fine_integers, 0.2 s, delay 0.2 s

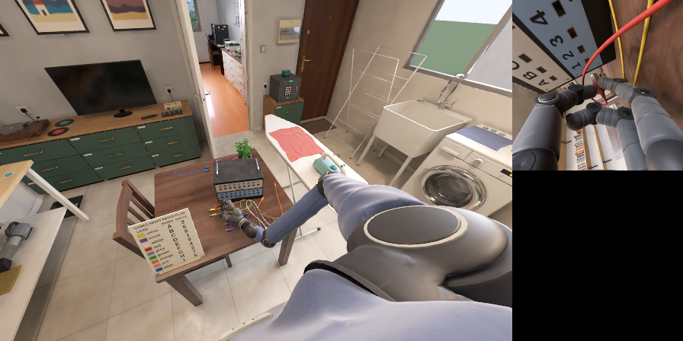R 784 -219 818, 96 25 -11, -21 45 -87, 0, tips 0 -12 170, 15 10 176, -15 -25 119. Base. Camera 126 -52 1731, 61 -39 -69, -54 -84 0
78412,-21937,81827,-10506,13531,-6081,0,0,-1176,16998,1517,964,17572,-1517,-2512,11889,0,0,0

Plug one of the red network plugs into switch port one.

77326,-22219,81725,-10517,14870,-4886,0,0,-146,16383,1517,-435,16960,-1517,-2524,11934,0,-8,-4
